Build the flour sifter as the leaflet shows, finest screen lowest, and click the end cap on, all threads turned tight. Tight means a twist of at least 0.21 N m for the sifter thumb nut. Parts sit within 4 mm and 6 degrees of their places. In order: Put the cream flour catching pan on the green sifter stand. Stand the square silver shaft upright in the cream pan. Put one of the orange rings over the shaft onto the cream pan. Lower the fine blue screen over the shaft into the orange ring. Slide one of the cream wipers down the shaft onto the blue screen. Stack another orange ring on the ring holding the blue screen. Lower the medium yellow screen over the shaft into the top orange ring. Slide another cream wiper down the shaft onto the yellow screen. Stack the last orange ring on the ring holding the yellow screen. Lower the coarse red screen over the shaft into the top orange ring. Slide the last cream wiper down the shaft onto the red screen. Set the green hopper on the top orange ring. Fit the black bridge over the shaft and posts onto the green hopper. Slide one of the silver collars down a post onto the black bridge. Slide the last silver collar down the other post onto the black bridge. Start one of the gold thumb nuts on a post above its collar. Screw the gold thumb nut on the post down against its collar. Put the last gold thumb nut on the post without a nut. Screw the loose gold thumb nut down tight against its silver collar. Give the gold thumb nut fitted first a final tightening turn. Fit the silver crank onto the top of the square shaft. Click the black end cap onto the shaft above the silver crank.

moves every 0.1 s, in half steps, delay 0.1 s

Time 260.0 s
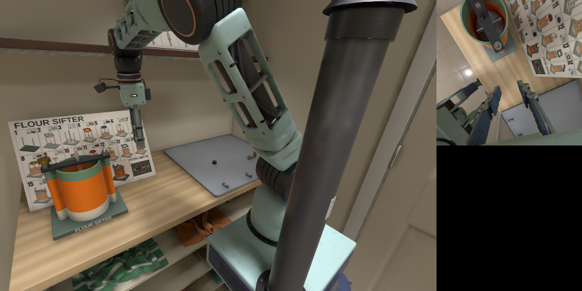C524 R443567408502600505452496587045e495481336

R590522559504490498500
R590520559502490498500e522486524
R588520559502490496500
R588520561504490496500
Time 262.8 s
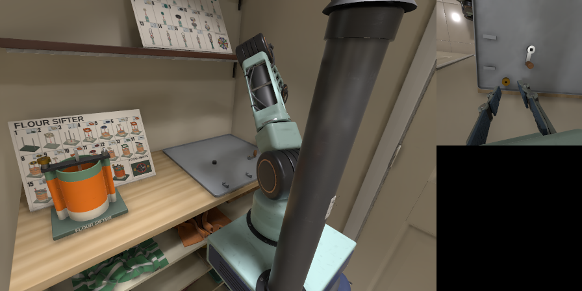C524 R578601496511598518413500550045e528500414

R504524506
R500508502
hold
hold
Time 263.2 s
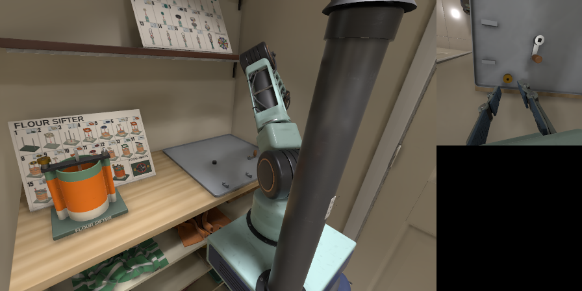C524 R582607498511598518413501549045e530504417

hold
hold
R500514498
R500528498
R500534500
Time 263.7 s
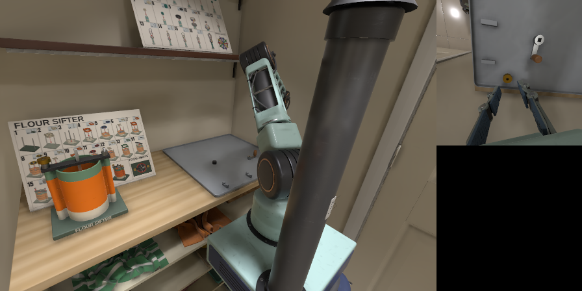C524 R582608498511598519413501549045e530504418

R500532500
R500528500
R500524498
R500516498
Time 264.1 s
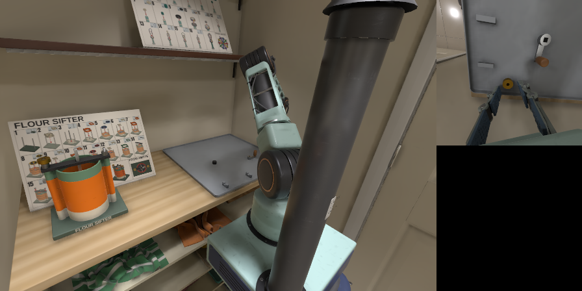C524 R582616498511598519413501549045e531507420

hold
hold
R500500500500500500460
R500500500500500500460
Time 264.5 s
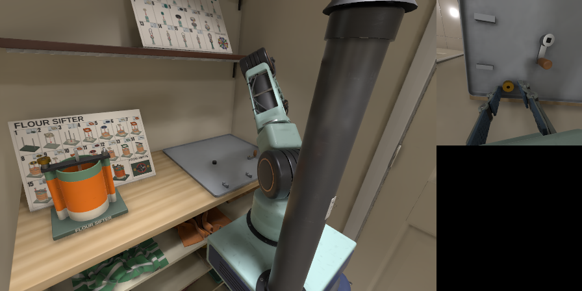C524 R582617498511598519413501549045e531507420

R500500500500500500460
R500500500500500500462
hold
hold
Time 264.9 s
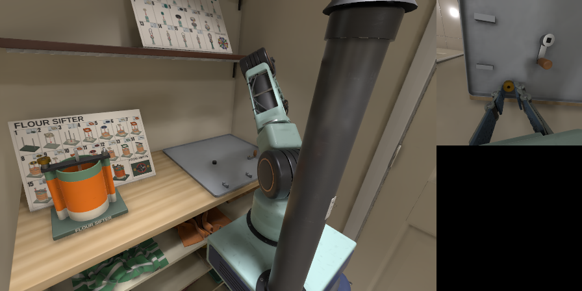C524 R582617498511598519413501549025e531507420

hold
hold
R500472500
R494444496500498500500
R474430484500494500500
